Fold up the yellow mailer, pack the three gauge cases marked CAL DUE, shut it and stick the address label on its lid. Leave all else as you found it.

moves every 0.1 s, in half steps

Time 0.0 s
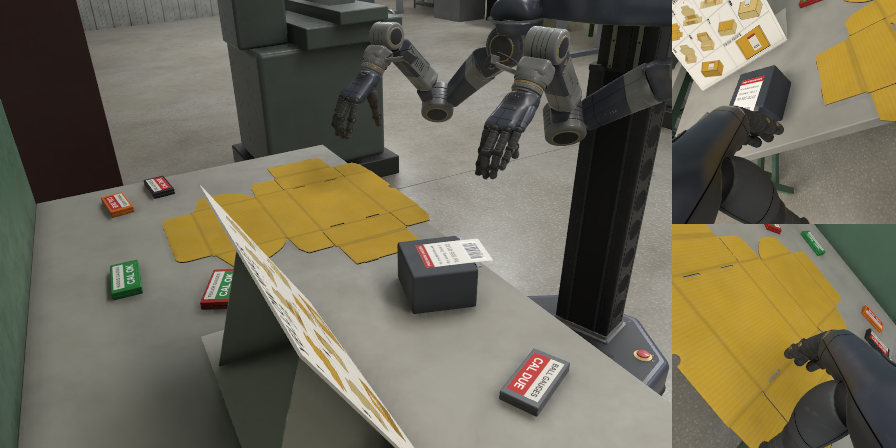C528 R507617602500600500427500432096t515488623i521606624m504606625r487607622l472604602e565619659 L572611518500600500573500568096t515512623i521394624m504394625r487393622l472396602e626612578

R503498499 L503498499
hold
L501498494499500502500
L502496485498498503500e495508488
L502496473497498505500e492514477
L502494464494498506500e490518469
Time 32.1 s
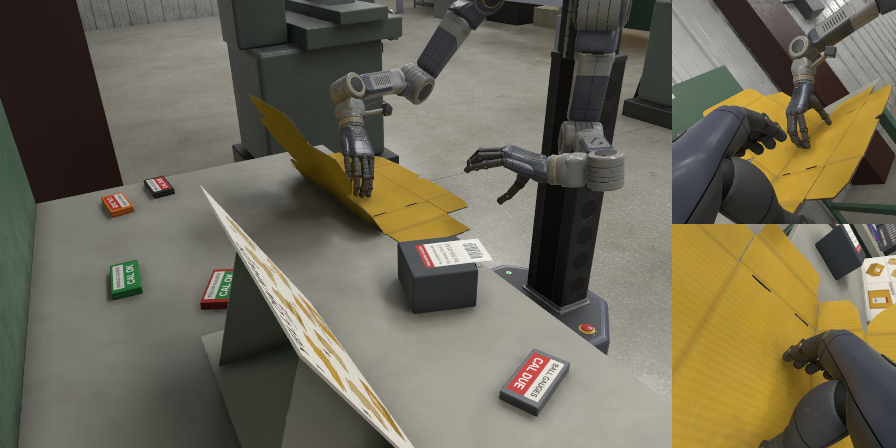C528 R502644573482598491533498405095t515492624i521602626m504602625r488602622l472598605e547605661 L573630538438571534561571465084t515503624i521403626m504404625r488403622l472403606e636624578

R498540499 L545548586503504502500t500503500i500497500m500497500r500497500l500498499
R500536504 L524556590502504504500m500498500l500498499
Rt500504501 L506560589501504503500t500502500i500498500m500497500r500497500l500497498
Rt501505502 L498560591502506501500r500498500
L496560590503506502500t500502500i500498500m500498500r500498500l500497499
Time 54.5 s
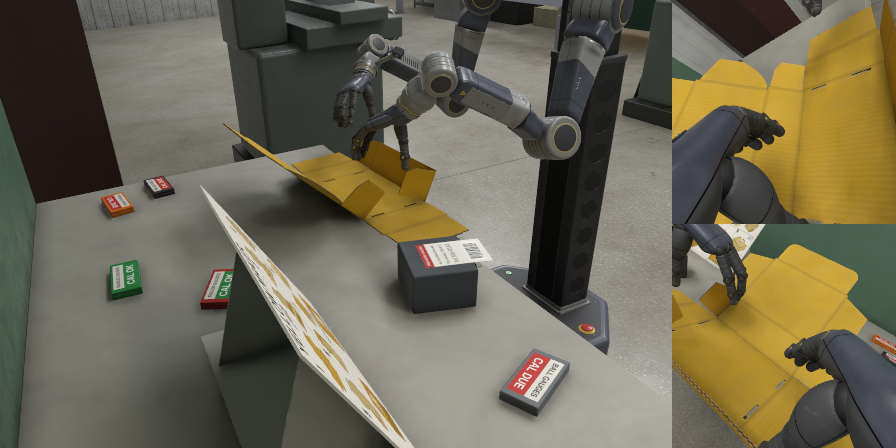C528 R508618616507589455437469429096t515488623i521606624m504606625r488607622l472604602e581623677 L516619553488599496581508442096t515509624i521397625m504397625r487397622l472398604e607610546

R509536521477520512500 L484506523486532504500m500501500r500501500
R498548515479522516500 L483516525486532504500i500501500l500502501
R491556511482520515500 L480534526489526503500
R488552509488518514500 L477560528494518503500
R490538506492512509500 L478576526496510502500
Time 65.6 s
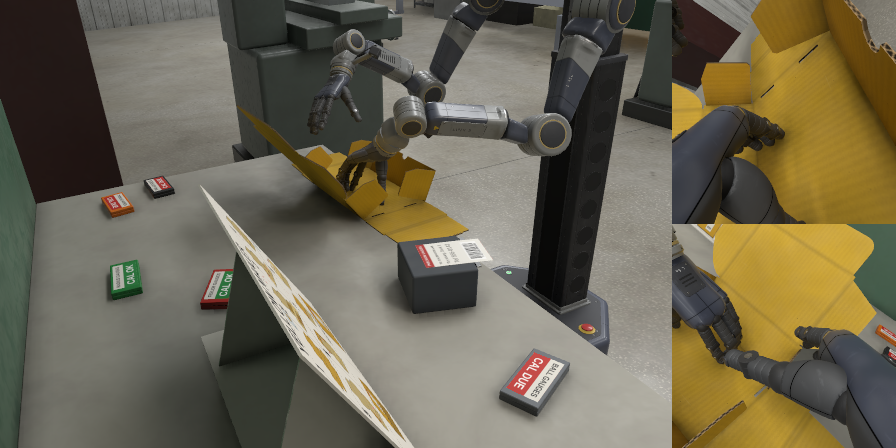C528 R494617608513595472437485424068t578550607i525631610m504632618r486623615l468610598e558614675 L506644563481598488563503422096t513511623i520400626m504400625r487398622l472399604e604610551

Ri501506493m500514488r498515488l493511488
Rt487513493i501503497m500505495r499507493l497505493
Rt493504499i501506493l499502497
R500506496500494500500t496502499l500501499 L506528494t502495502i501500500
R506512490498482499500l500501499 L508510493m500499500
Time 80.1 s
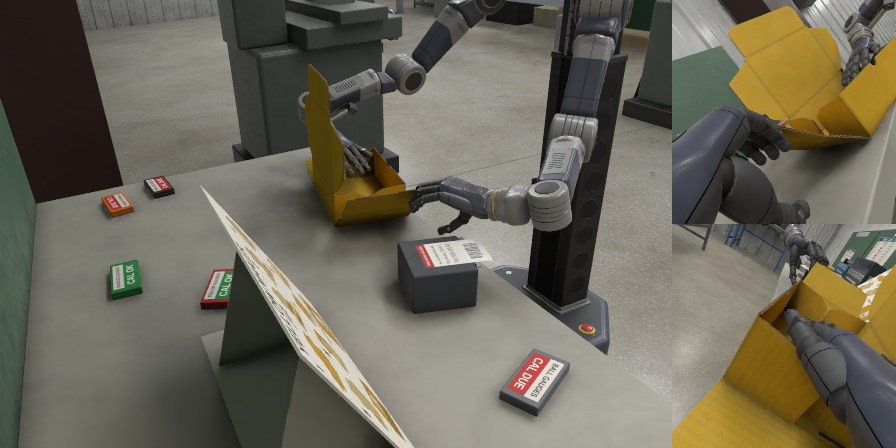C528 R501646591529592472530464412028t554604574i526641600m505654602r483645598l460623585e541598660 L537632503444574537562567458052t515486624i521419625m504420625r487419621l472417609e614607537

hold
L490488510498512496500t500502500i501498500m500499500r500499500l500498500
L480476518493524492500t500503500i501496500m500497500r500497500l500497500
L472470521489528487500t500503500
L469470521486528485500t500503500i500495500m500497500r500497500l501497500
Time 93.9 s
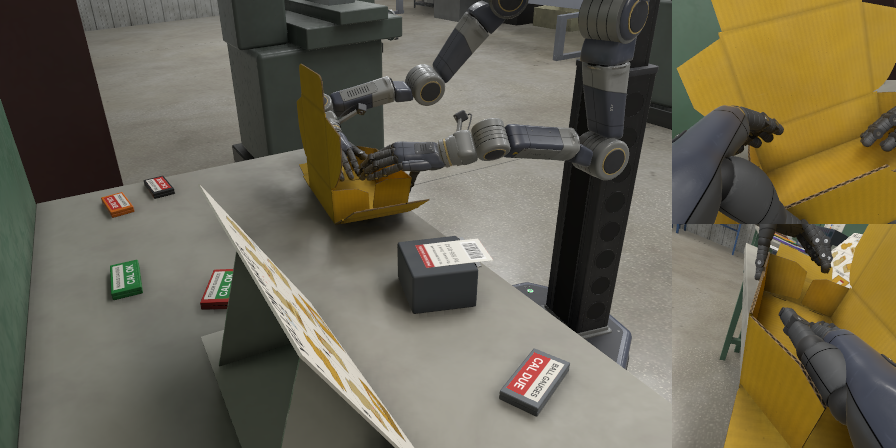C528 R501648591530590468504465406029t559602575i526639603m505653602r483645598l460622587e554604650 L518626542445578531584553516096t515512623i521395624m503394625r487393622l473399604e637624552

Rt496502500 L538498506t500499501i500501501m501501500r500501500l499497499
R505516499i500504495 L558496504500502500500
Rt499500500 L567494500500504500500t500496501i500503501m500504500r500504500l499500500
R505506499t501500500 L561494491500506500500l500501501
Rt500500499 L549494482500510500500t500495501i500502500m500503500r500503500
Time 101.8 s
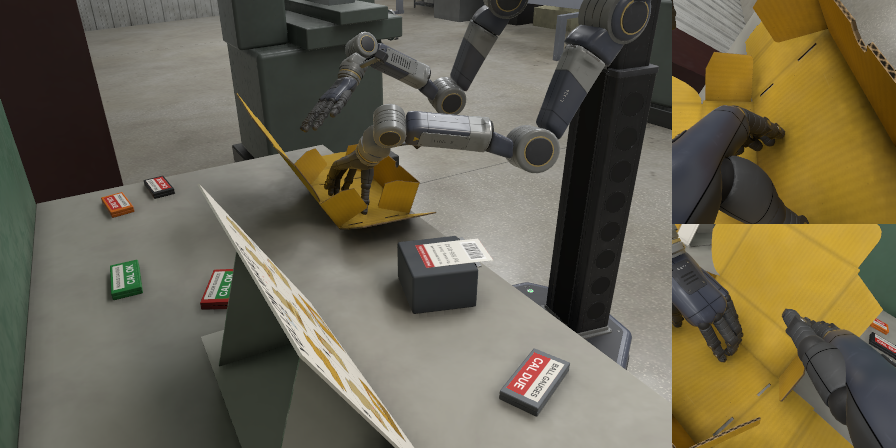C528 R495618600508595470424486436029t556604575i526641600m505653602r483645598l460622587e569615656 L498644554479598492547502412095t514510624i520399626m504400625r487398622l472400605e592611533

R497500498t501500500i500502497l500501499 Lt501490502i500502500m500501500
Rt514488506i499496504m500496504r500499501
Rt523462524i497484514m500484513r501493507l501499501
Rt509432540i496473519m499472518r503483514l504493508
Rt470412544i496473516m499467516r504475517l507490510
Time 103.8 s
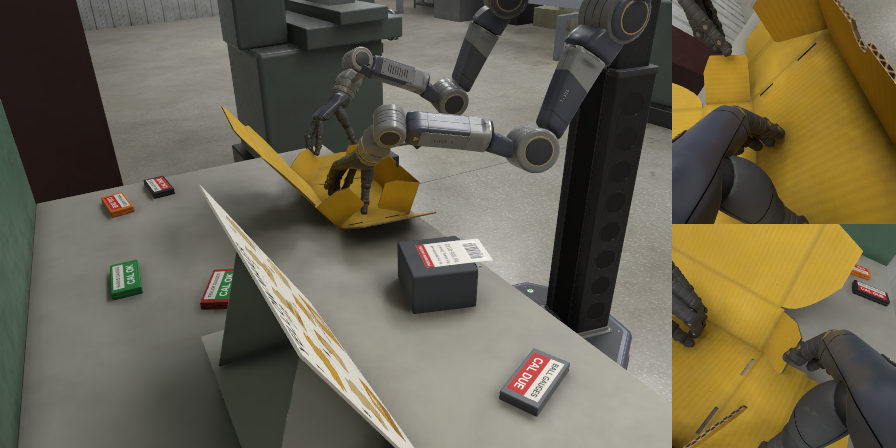C528 R489631605513594470409499458096t515488623i521601626m504607625r487607621l472604602e571616654 L498644554479597491547502412095t514510624i520399626m504401625r487398622l472400605e592611533

R504564456498516496500 Lm500501500
R518540434500514500500i500505498 Lt501486503i500504501m500502500
R527520418500512500500i500507498 Lt501487503i501503501m500501500
R525508417500508500500 Lt501490503i501502501
R521504424500504500500i500504499 Lt501492502i501502500m500499500
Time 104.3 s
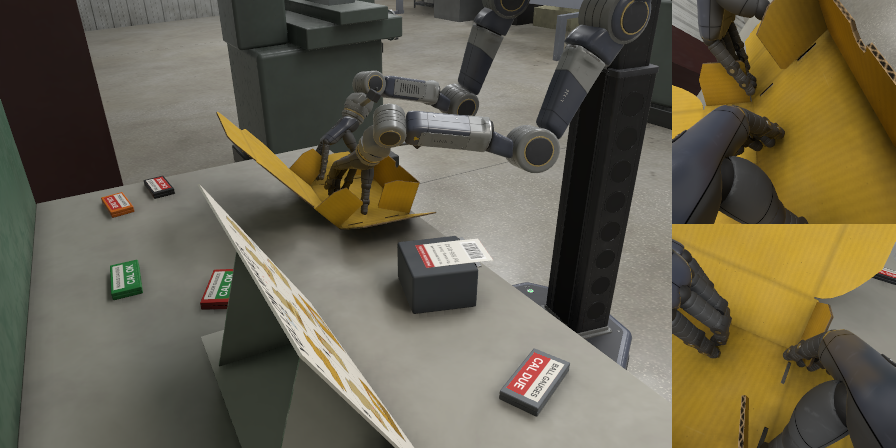C528 R493640589510594467404500471096t513488623i522604625m499606625r487607621l472604602e577619650 L498644554480597491547502412094t514509624i520399626m504402625r487398622l472400605e592611533

R518508437i499503499m505500501 Lt501493502i501501500
R514508452t503499500i497502499m510498502 Lt501491502
R512506468m513496503r503500500 Lt502484503i502501500m500501500
R511504477i495501500m515494503r503499501 Lt502476504i503504501m500503500
Rm516492503 Lt502468505i503507502m500505501
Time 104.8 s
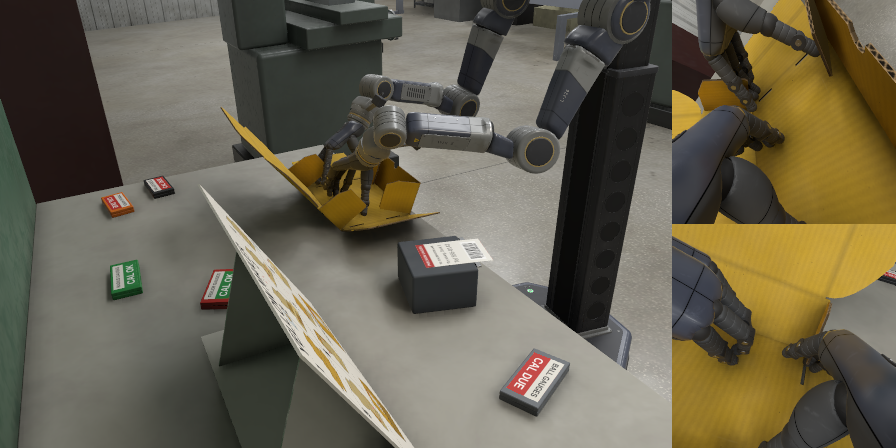C528 R495641582508594468403499475096t515489623i524605624m493613623r483607621l471604602e577619647 L498644553479597492548503412093t513512623i517405627m504402625r487398622l472400605e592611533

Rt501498499i495502499m517489503 Lt503476504i503503501m500502500
Ri494502499m518487504 Lt503484503i503499500m500499500
Ri494502499m519485504 Lt504491502i504498500m500497500
Rm520484504 Lt504494502i504497500m500497500
Rt500498500m521482504 Lt504496501i504496499m500497500
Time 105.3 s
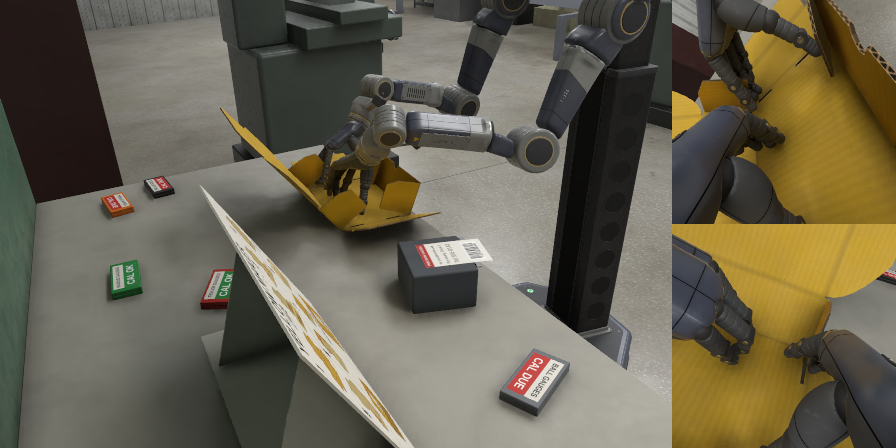C528 R495641582508594468403499475096t516488623i522606624m493613623r484606622l471604602e577619647 L498644553479597491548503412088t511506624i517405627m504402626r487398622l472400605e592611533

Ri495501500m522481504 Lt504497501
Ri494501499m523479503 Lt504494501i504496499
Rm523478503 Lt504493502
Rm524477503
Rt499499499m524476503 Lt504493502
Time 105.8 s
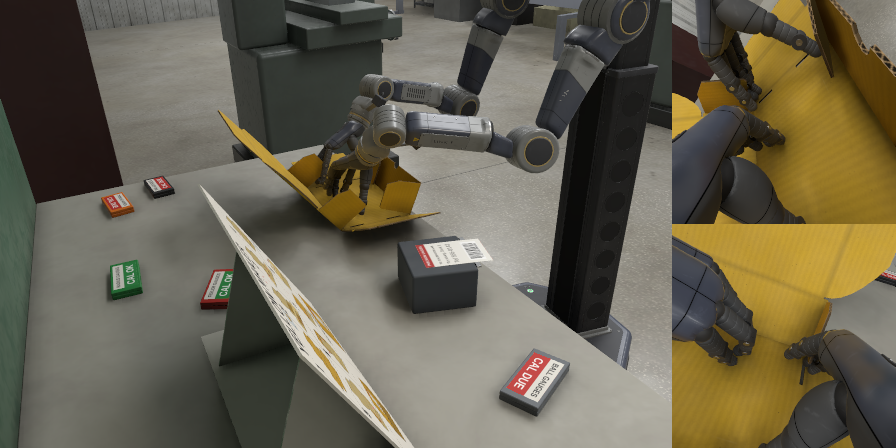C528 R494641582507594468403499475096t516487623i521605624m493611623r484605622l471604602e577619647 L498644553479597492548503412089t511507624i517406627m504400626r487398622l472400605e592611533

Rm524475503
Rm523474503 Lt504491502i504496499m500501500
Rt499500500m523473503
Rt499501500i495503498m523472503
Rt500502501m523471503 Lt504492502i504495499
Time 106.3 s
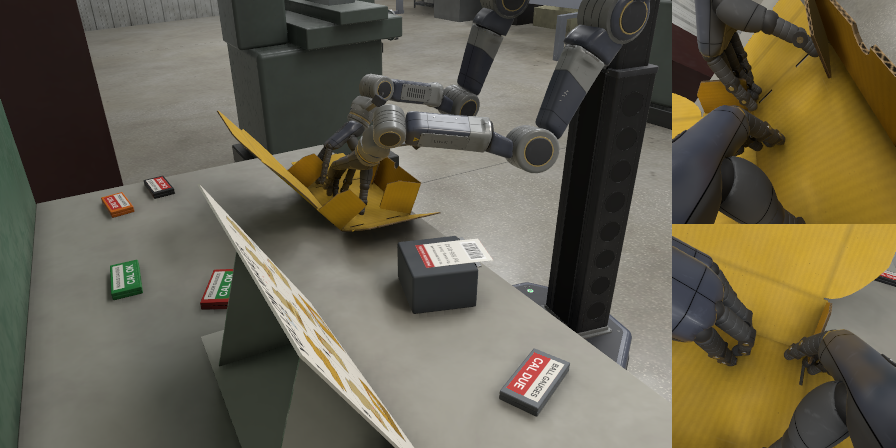C528 R494641582507594468403499475096t515488623i521604625m493611623r484604623l471604602e577619647 L498644553479597491548503412089t511507624i517406627m504401626r487398622l472400605e592611533

Rt500503501i496504498m522471503 Lt504493502
Rt501503501m522471502 Lt504494502i504494499m500499500
Ri496503498 Lt504495502
Ri496501499m522470502
Ri495500499m521470502 Lt504492502i504497500m500501500
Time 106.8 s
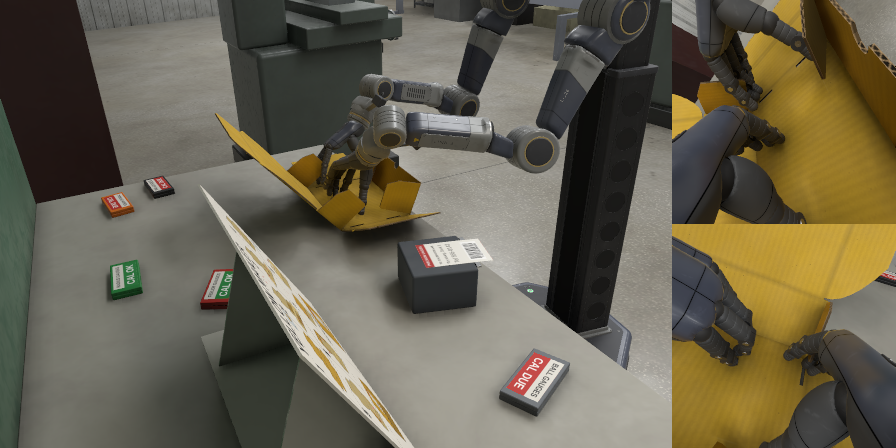C528 R494641582507594468403499475096t515493624i521603624m494608624r484603623l471604602e577619647 L498644553478597492548503412089t511506624i517405627m504400626r487398622l472400605e592611533

Ri495499500m521470502 Lt504489502i503499500m500502500
R507504495i495498501m521470502
R499504513i496498501m521470502 Lt504490502i503498500
R490496541e495498520 Lt504493502i504497500m500499500
R484488567t500499499i496503498r502502499 Lt504495501i504496499
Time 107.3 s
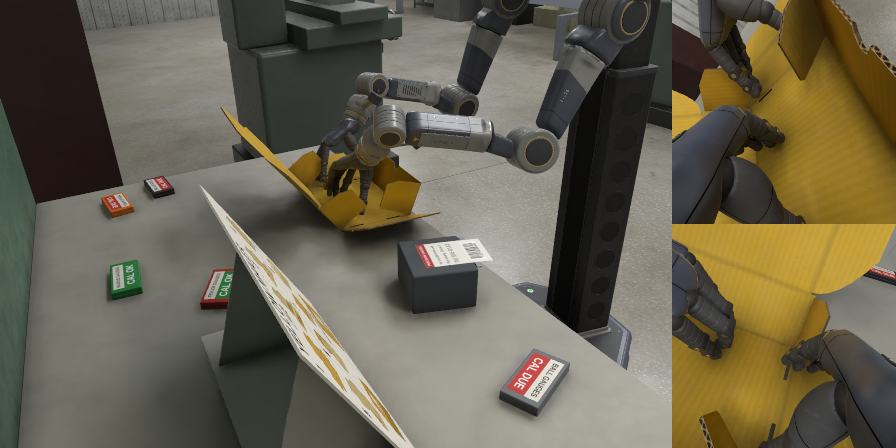C528 R492641589509594468404500473090t516492624i520597627m506598627r486606622l472604602e576619649 L498644553479597492548503412088t511506624i518404627m504402626r487398622l472400605e592611533

R487460566t500498500m512480500 Lt504497501m500498500
R495424553t499496500i496506498m507485500 Lt504498501i502496499
R499408538497490505500i495507498m506490499 Lt504498501
R499410525497482512500t500498499m505494499 Lt503500500
R503426518497474517500i492503499m506504499 Lt503499500
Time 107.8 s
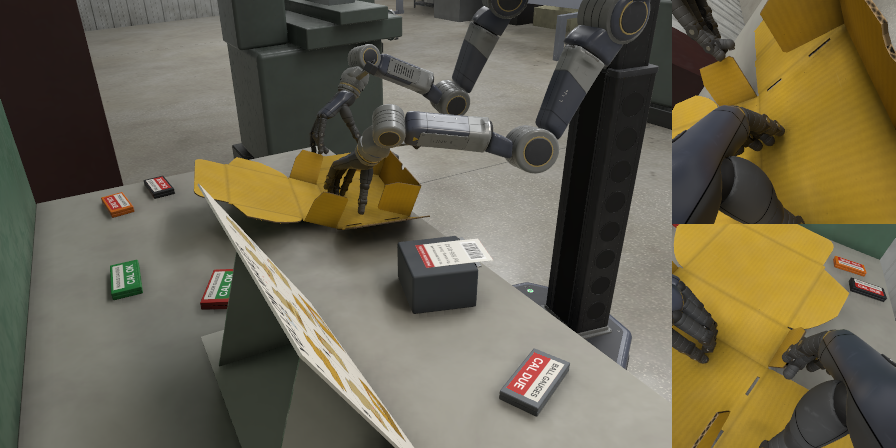C528 R492624599511594468407498462088t515488623i522600625m512582627r487607622l472604602e572616653 L498644554479597492547502412094t510507624i521396625m504399625r487398622l472400605e592611533

R508454509499468518500i496502500m500514500 Lt505495501i500503501
R508476502498466515500t500499500i499504499m494515500 Lt505496502
R508482498498466515500i501501499m493516499 Lt505497502
R505488499498474511500m495513498 Li500502501
R504494498499484506500m497509498 Lt505496502i500503501
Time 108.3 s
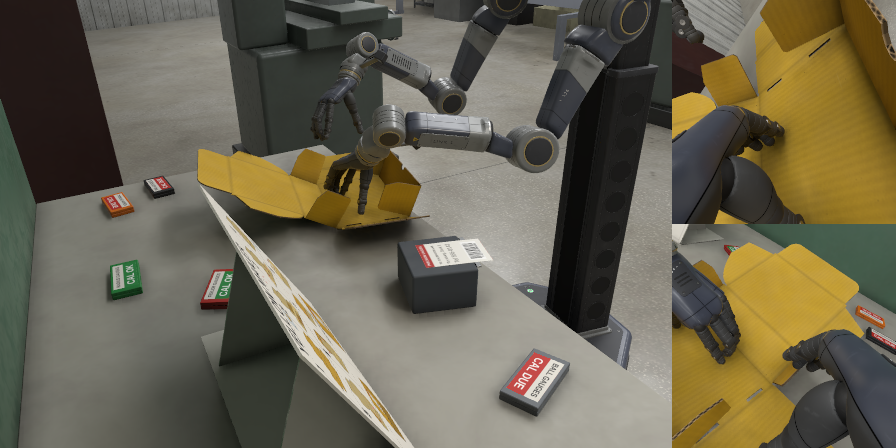C528 R494618600508595470422487439096t515487623i522602625m504603626r487607622l472604602e570615655 L498644554479597492547503412094t510507624i521397625m504400625r487398622l472400605e592611533

R501500498501494503500 Lt505491502i500505501m500502500
Ri500504499 Lt505488503i500506502
hold
Ri499503499m501500500 Lt505491503
Li500506502
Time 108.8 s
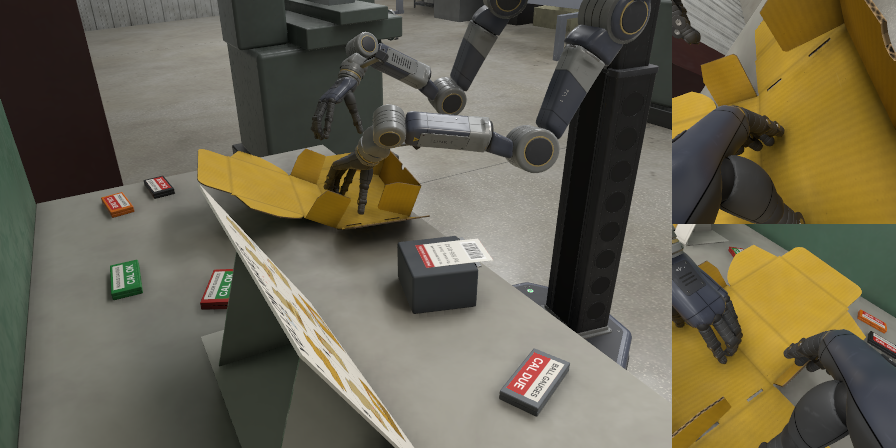C528 R495618600507595470423486437096t515487623i522606624m504606625r487607622l472604602e570615655 L498644554479597491547502412093t510506624i521397625m503400625r487398622l472400605e592611533

Rt509506502i500504498m500501500
Rt539530500i502516492m500509499r500505499l500501499
Rt558560486i503525486m500525493r499515494l497504497
R498500499t547583465i504531478m500535486r497524488l493512491
Rt506586453i504526477m500531483r496526484l490518485
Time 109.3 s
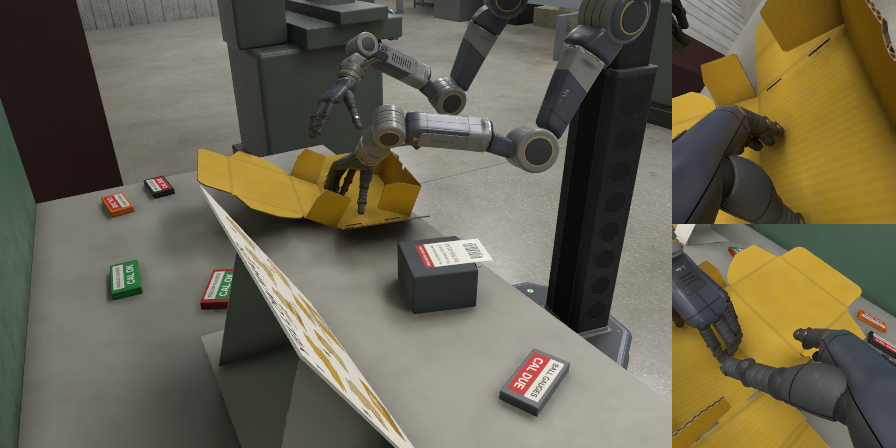C528 R494618600507595470423486437062t579558602i525633608m504638615r485626613l467610598e570615655 L498644554479597491547502412093t510507624i521397625m504400625r487398622l472400605e592611533

Rt483559465i503514486m500521484l491516485
Rt480530482m500511490r498510491
Rr499508492
Rt494504499
Rt496502499l500501499 L509532496 B501500500
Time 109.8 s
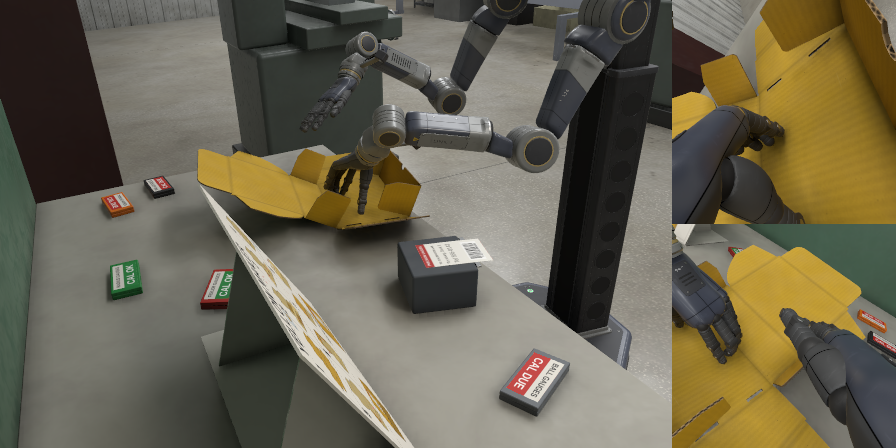C528 R494618600507595470423486438029t557603575i527640602m504653602r482644598l460623586e569615655 L498644554479597491547502412093t510507624i521397625m503400625r487398622l472400605e592611533

L514532496 B503500500
Rt497501500 L517532498 B506500500
Rt499501500 L523532500 B509500500
Rt501500500 L528532500 B511500500
L531532502 B513500500
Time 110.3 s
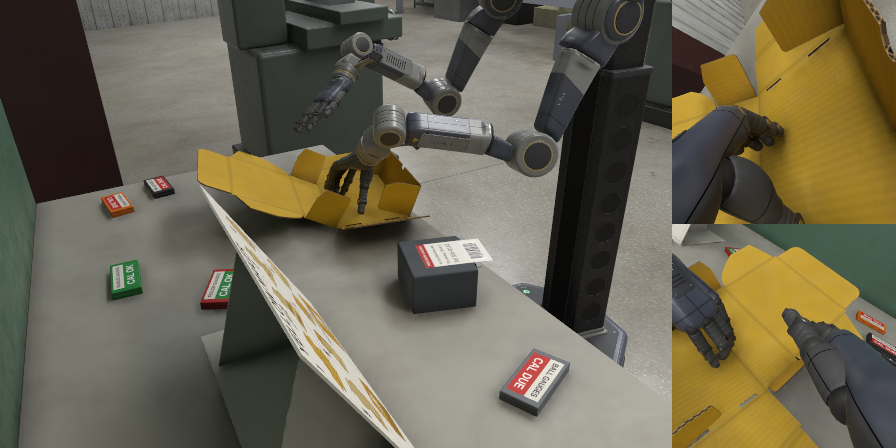C528 R490618599507595470423486438028t556604574i527640602m504653602r482645598l460623585e566615655 L498644554479597491547502412093t509506624i520397625m503400625r487398622l472400605e592613533

L533532503 B514500500
Rt501499500 L536532502 B514500500
Rt501500500 L536532502 B514500500
Rt499500500 L534532501 B514500500
L531532502 B513500501
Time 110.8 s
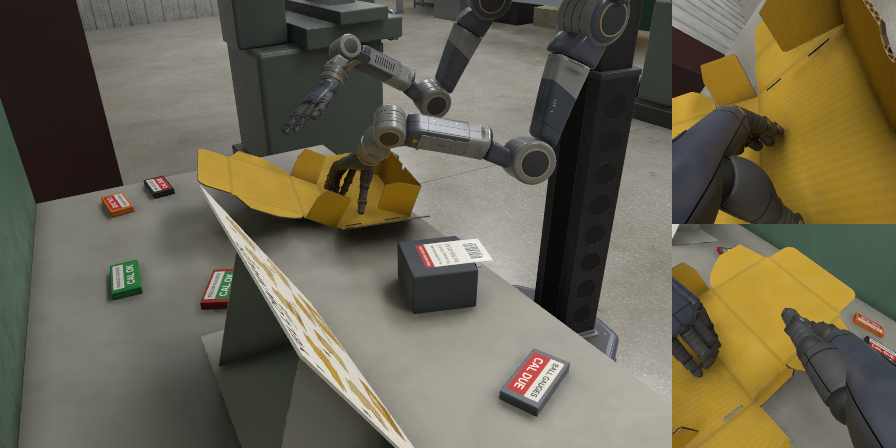C528 R483618597507595470423486437028t556604574i527640602m504653602r482645598l460623585e558615653 L498644554479597491547502412093t509506624i520397625m503400625r487398622l472400605e591617532

L528532500 B511500501
L523532500 B508500500
L518532497 B506500500
hold
hold
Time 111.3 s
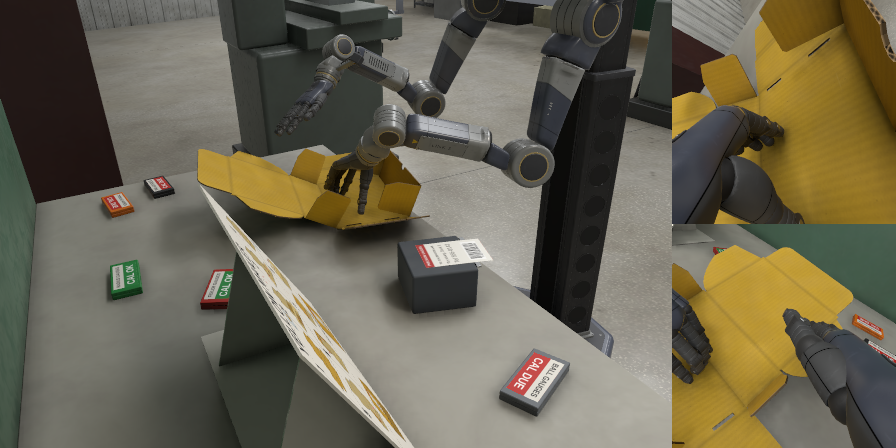C528 R479618596507595470423486437028t555604574i527640602m504653602r482645598l460623585e554615651 L498644554479597491547502412093t509506624i520397625m503400625r487398622l472400605e590618532

hold
L501482498500498500500
L501466498501496498500t506487502i500507502m501504500r500502500l500499500
L502468497505484499500t504483501i500509502m501505500
L512480495506470497500t501488500i500506501r500502500l500501501
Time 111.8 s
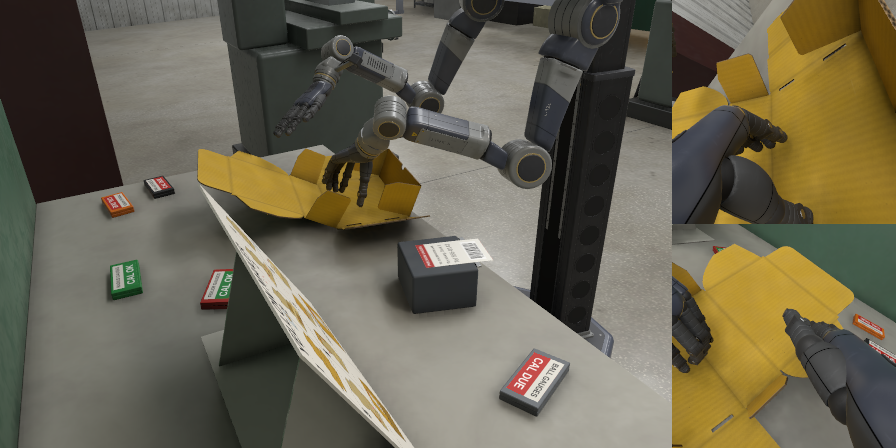C528 R479618596508595470423487437028t555604574i527640601m504653602r482645598l460623585e554615651 L498639553481598491555503416068t515489627i520407628m504405625r487400622l472400604e590618532

R507498500498494499500i500503496 L515490495506464497500t500513498i500494498m500498500
R507502495496488495500 L511498493506464497500t500516498i501491497m500498500r500502500l500502501
R505506491494480490500 L509502492506464497500
R505508487492472486500 L507502492506464497500t500503499m500501500r500503500l500501500
R507506483490470485500 L508502493506466497500
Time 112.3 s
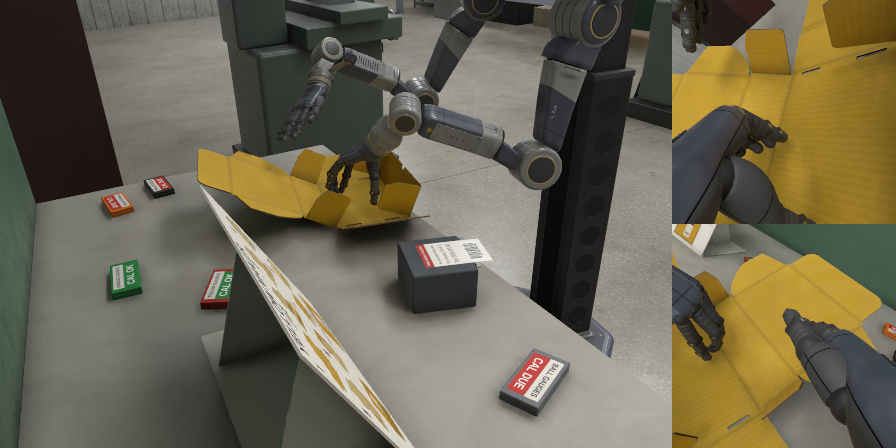C528 R481619593521592468435489425028t555604574i526640601m504653602r482645598l460623585e550613652 L501639552487599492580505440083t515502625i521405627m504403625r487403622l473405607e596621536

R509506484488468484500 L510502494506466497500t500498499i500496498m500502500r500503500l500501500
R509506484489468482500 L511502493507464495500t500498500i500493498
R509506484491470483500 L511502493506464494500t500488501i500499500m500504500r500502500
R509508484490470485500 L509502492505464496500t500499500i500499498m500502500l499497499
R509510484490468485500 L508504493506464497500t500498500i500498499l499497499
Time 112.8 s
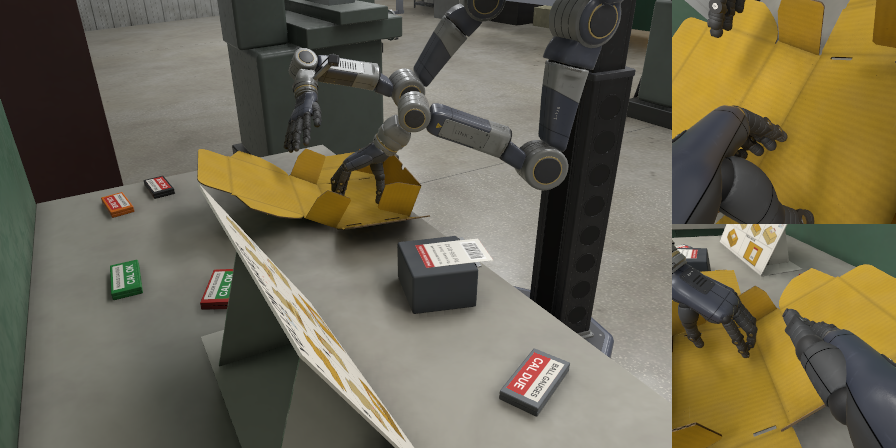C528 R484621589545584469458490410028t555604574i526640601m504653602r482645598l460623585e541606650 L504640550494600495595504470075t515496625i521405627m504407625r487406622l473407608e600622539

R508514482490468485500 L510502494506464497500t500489500i500501500m500504500r500502500l499499500
R506520482490470485500 L511504493505466496500t500500499i500502499m500502500r500503500
R503534483491476488500 L511512493505468496500t500503499i500502499l500502501
R499546486493482492500 L508522493506472497500i500500499
R497550489498490496500 L506534497504482498500t500503500i500503500
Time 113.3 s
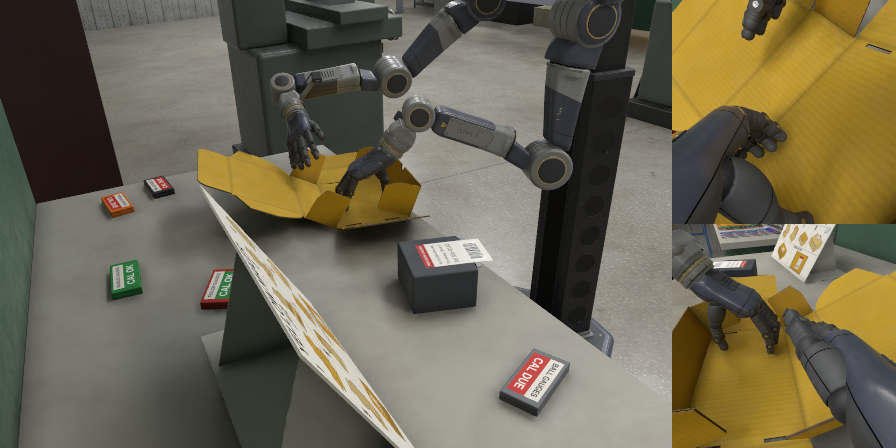C528 R485630585561576476479486403028t555604574i526640601m504653602r482645598l460623585e531595644 L506643548498600500600502500075t515497624i521405625m504409625r487408622l472407608e604623541

R497546494 L503540499
R507536500 L504538500
R517524503 L507538500
R521520500497502512500 Lt502497501
R523516497495502525500
